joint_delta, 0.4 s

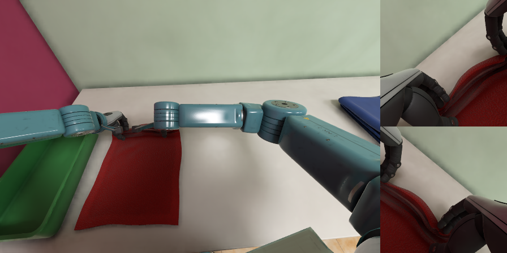R joints 77 18 -83 95 28 -85 90, 574 -33 836, 7 8 -99, 98 -20 5, 30, tips 15 25 124, 21 69 126, 4 69 125. L joints 104 33 -117 94 48 -41 77, 607 123 834, 4 -9 -100, -98 21 -5, 30, tips 15 -24 124, 21 -69 125, 4 -70 125. Torso joints 241. Base. Head -16 48. Camera 171 -22 1293, 64 -18 -74, -28 -96 0

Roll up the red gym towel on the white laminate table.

R499499521494556489478507t500496500i500504500m500504500 L519492488492597492439508t500505500i500496500m500496500 B500500500
